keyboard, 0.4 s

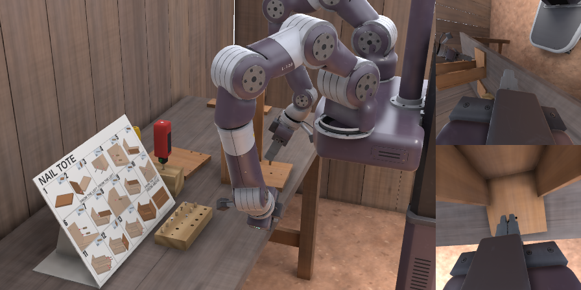R 164 814 1679, -41 91 12, 30 0 96, 6. L 131 769 1244, 28 66 69, -25 75 -62, 0. Base. Camera 1663, 0 42 91, 100 0 0

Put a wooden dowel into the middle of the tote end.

R> d7 f26 w14 x6
